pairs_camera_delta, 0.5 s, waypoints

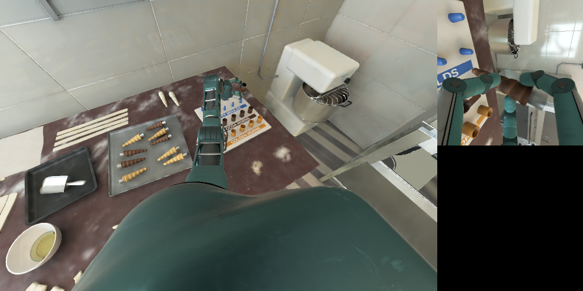R 117 -301 799, 79 -20 58, 56 -11 -82, 32, tips 0 -24 151, 21 12 151, -21 12 150. Base. Camera 1472, 0 -50 -86

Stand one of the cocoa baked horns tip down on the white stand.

position x=+66 y=+25 z=-12 rotation rx=-4.5 ry=+9.6 rz=-1.4 grip=-15 thumb thumb_x=-1 thumb_y=+0 thumb_z=+0 index index_x=-9 index_y=+1 index_z=-3 middle middle_x=+11 middle_y=-4 middle_z=-4 | base forward=+0 left=+0 turn_left=+0.0
